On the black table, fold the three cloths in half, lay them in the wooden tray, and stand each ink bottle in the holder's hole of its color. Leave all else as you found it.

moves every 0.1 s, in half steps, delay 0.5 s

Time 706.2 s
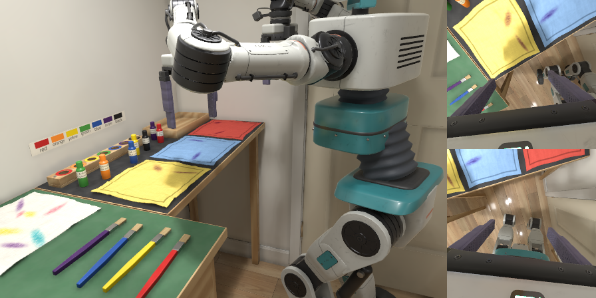C520 R543544515500600500573500569128e592487570 L475559455500600500572500569128e488515385

hold
B500500502
B500500509
B501500518
B502500528
B502500536
R498500499 L500500497 B502500544
B502500552
B503500559
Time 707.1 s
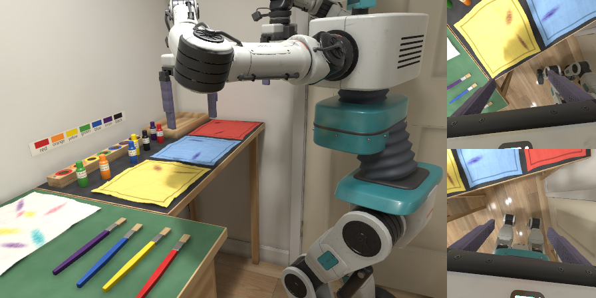C520 R542544513500600500571500571128e590487570 L476559452500600500571500571128e491515382

B503500564
B503500569
L501500498 B504501574
B504501578
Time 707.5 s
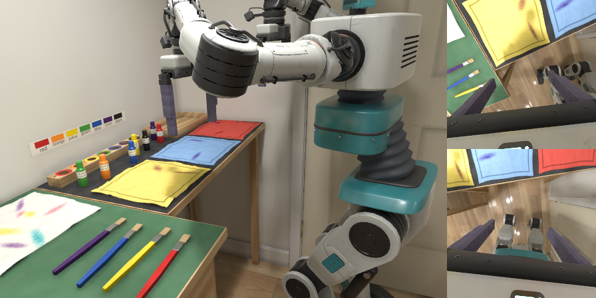C520 R534544504500600500559500581128e575487568 L479559433500600500559500581128e502516369

B504500580
B504500581
B504500581
B504500580
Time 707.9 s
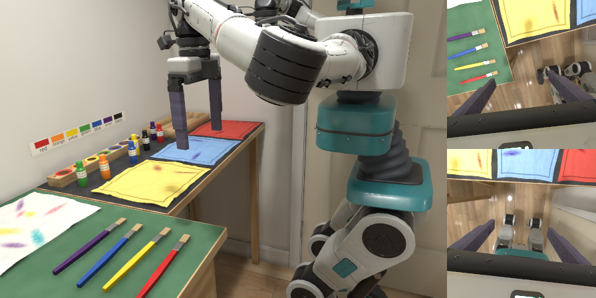C520 R526544490500600500540500592128e553487561 L487559408500600500540500592128e523516351

B504500578
B503501575
B503501571
R501500498 B503500566
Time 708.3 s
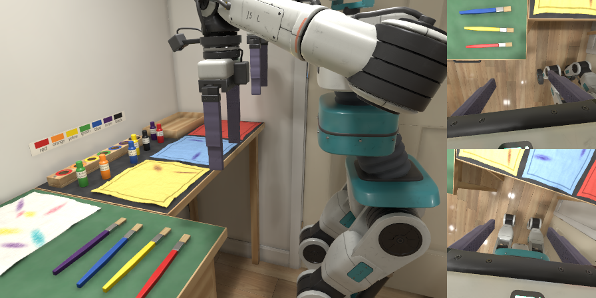C520 R522544474500600500520500598128e530487548 L501559386500600500519500598128e553516336

B503500561
L499500502 B503500554
B502500547
R499500502 B502500539
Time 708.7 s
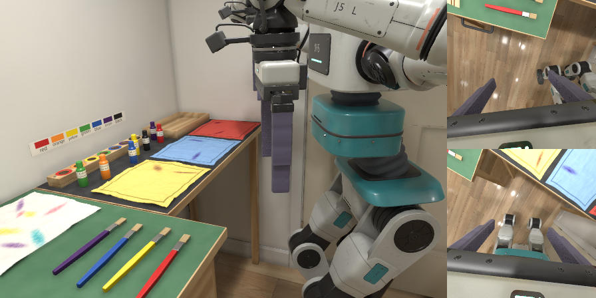C520 R521544456500600500497500600128e512487530 L521559366500600500496500600128e582516330

B502500531
L499500502 B501500522
B500500513
L499500502 B502500504
